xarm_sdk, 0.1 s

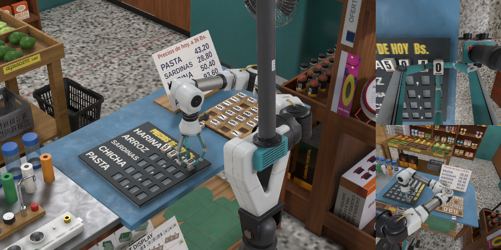R 399 -35 47, 0 0 -100, -87 50 0, 29, tips 0 -21 199, 18 11 200, -18 10 200. Base. Camera -830 1106 1383, 60 -56 -57, -67 -74 1
arm.set_servo_cartesian([399.2, -35.0, 47.5, 179.8, 0.1, -120.1])
arm.set_gripper_position(139)
arm.move_thumb(0.0, -20.6, 199.5)
arm.move_index(18.1, 10.7, 200.1)
arm.move_middle(-17.8, 10.1, 200.2)
base.move(0.0, 0.0, 0.0)

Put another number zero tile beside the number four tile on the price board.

arm.set_servo_cartesian([399.4, -33.9, 39.2, 179.7, 0.1, -120.1])
arm.set_gripper_position(68)
arm.move_thumb(0.0, -12.7, 197.5)
arm.move_index(7.4, 2.2, 196.2)
arm.move_middle(-10.2, 6.4, 198.0)
